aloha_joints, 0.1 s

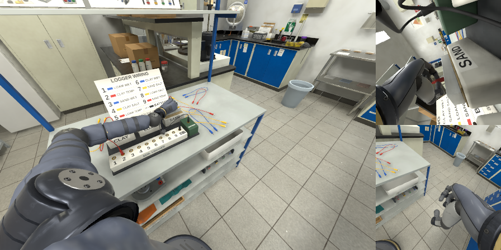R joints 53 64 -18 114 80 -90 43, 498 -302 300, 0 35 -94, 100 0 0, 15, tips 17 26 106, 17 68 108, 6 44 74, -9 40 66, -22 39 60. L joints 32 68 -48 94 -30 -31 30, 651 501 131, 67 71 -23, -74 65 -16, 0, tips 16 -35 106, 19 -55 108, 6 -45 63, -10 -43 56, -22 -42 51. Torso joints 711. Base. Head 31 42. Camera 120 41 570, 64 38 -67, 52 -86 0
[0.565, 1.182, -0.840, 1.638, -0.525, -0.542, 0.525, 0.00, 0.016, -0.035, 0.106, 0.019, -0.055, 0.108, 0.006, -0.045, 0.063, -0.010, -0.043, 0.056, -0.022, -0.042, 0.051, 0.932, 1.117, -0.321, 1.989, 1.398, -1.571, 0.753, 0.15, 0.017, 0.026, 0.106, 0.017, 0.068, 0.108, 0.006, 0.044, 0.074, -0.009, 0.040, 0.066, -0.022, 0.039, 0.060, 0.711, 0.000, 0.000, 0.000, 0.542, 0.734]

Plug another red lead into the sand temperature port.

[0.557, 1.167, -0.842, 1.618, -0.539, -0.533, 0.534, 0.00, 0.020, -0.051, 0.098, 0.024, -0.037, 0.094, 0.006, -0.045, 0.063, -0.010, -0.043, 0.056, -0.021, -0.041, 0.051, 0.942, 1.108, -0.329, 1.985, 1.393, -1.578, 0.754, 0.16, 0.017, 0.026, 0.107, 0.018, 0.068, 0.108, 0.007, 0.044, 0.074, -0.009, 0.041, 0.065, -0.021, 0.039, 0.060, 0.711, 0.000, 0.000, 0.001, 0.542, 0.734]
